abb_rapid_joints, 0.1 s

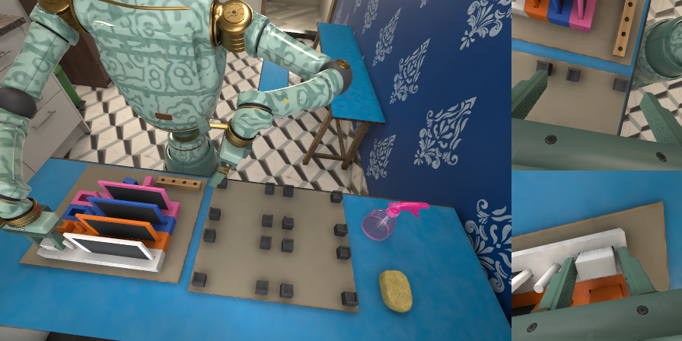R joints 61 21 -60 65 79 -99 66, 595 -180 65, 17 0 -99, 0 -100 0, 49. L joints 65 71 -60 122 126 -93 -14, 385 246 231, 0 -41 -91, -100 -1 0, 110. Torso joints 367. Base. Camera 775 354 724, -62 -1 -79, -10 99 7
T_ROB_R: MoveAbsJ [61.1,20.6,-59.6,64.8,78.7,-98.6,66.3], vmax, fine, tool0;
T_ROB_R: g_MoveTo 49.0;
T_ROB_L: MoveAbsJ [64.9,70.7,-59.7,122.2,126.1,-92.7,-14.4], vmax, fine, tool0;
T_ROB_L: g_MoveTo 110.0;
Set_torso [366.8];
Set_base [0.0,0.0,0.0];

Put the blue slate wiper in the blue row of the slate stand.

T_ROB_R: MoveAbsJ [62.0,21.5,-59.1,67.2,80.8,-101.3,68.0], vmax, fine, tool0;
Set_base [0.0,0.1,0.0];
